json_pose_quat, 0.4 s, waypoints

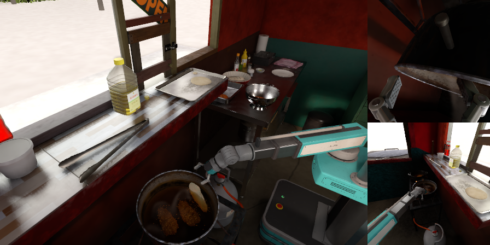R 605 564 827, 57 43 -70, -80 50 -34, 70. Camera 271 1164 1628, 47 -67 -57, -82 -57 0
{"arm": {"position": [0.605, 0.564, 0.827], "rotation": [0.385, -0.502, 0.774, 0.029], "gripper": 0.070}}

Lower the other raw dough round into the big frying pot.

{"arm": {"position": [0.603, 0.562, 0.827], "rotation": [0.385, -0.495, 0.779, 0.025]}}
